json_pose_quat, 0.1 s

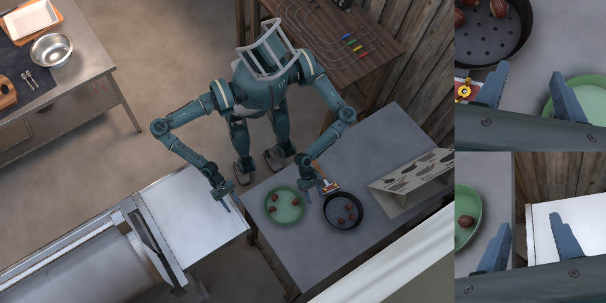R 513 -352 1018, 79 20 -58, 25 -97 -1, 46. L 616 20 986, 70 5 -71, 8 -100 0, 50. Base. Camera 1058 -484 2849, -40 10 -91, 37 93 -6
{"right": {"position": [0.513, -0.352, 1.018], "rotation": [0.059, -0.882, -0.108, -0.454], "gripper": 0.046}, "left": {"position": [0.616, 0.020, 0.986], "rotation": [0.013, -0.925, -0.035, -0.379], "gripper": 0.050}, "base": [0.000, 0.000, 0.000]}

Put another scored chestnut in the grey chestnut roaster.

{"left": {"position": [0.584, -0.033, 0.985], "rotation": [0.017, -0.920, -0.044, -0.388]}}
